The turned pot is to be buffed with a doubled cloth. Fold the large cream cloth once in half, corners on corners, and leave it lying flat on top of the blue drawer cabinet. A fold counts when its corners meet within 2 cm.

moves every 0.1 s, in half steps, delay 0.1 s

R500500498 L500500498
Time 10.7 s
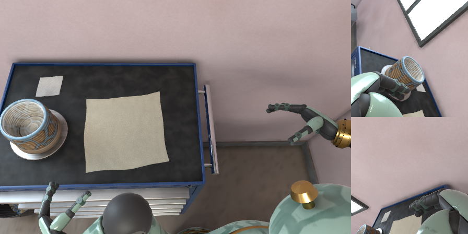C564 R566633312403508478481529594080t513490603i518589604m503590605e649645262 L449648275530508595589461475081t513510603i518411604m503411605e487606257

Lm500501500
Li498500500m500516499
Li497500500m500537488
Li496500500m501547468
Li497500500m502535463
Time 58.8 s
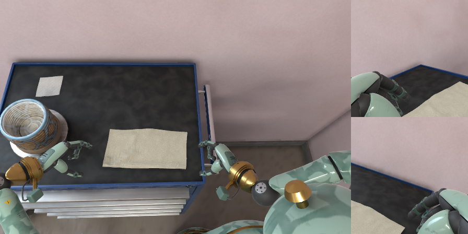C564 R526674302444582509496486599042t513502605i513576605m506536562e601617283 L447674300564577501477521405042t512498604i513424605m505464562e446659238

hold
hold
hold
hold
hold
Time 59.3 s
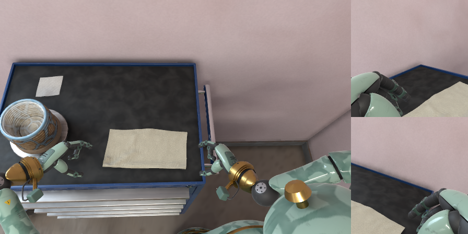C564 R526674302444582509496486599042t513502605i513576605m506536562e601617283 L447674300564577501477521405042t512498604i513424605m505464562e446659238

done
